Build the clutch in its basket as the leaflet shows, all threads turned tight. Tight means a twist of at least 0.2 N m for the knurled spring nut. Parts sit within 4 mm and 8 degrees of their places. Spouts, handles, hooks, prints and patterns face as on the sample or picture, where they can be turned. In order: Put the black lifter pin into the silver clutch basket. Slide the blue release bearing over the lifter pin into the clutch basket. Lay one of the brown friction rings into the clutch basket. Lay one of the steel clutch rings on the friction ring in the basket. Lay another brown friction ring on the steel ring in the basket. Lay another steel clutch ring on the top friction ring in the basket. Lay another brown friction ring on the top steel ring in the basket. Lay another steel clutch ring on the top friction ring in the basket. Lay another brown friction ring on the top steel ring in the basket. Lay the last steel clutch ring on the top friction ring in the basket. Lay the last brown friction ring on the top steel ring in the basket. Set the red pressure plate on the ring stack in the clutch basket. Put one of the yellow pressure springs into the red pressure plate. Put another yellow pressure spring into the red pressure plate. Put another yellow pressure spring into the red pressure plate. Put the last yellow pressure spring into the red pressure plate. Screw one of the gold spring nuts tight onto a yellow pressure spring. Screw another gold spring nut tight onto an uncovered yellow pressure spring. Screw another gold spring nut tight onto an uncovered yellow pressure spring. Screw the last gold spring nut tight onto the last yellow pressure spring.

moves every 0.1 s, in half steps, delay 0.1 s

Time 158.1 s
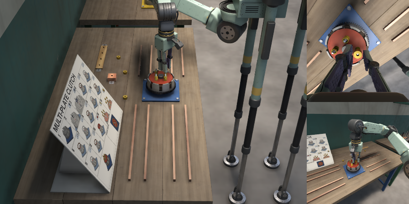C537 R509736624500600500562500578023e504694712

R498500500500382500500e502496500
R500500500502384500500e498502498
R500500500502384500500e500496500
R500500498500382500500e500500500
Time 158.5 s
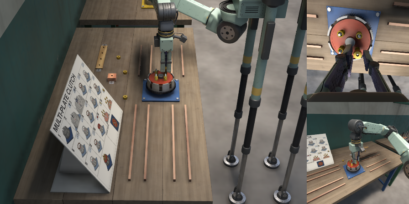C537 R508736624500600500482500598023e504694712

R498500500500384500500e502496502
R500500500500384500500
R500500500500384500500
R500502498500390500485e483544487
